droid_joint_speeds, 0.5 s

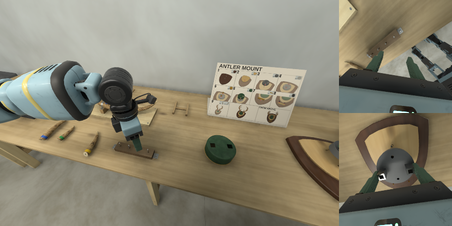R joints 138 83 -119 71 -86 88 0, 407 -680 981, 1 1 -100, -23 -97 -1, 90. L joints 118 35 -90 114 96 -90 15, 428 118 1014, 1 -2 -100, -90 -44 0, 64. Torso joints 446. Base. Head 0 42. Camera 174 0 1366, 74 0 -67, 0 -100 0

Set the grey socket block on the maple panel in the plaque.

[-0.13, -0.14, -0.02, -0.18, 0.09, -0.11, -0.05, 0.28, 0.00, 0.00, 0.00, 0.00, 0.00, 0.00, 0.00, 0.42, 0.000, 0.000, 0.000, 0.000, 0.00, 0.00]
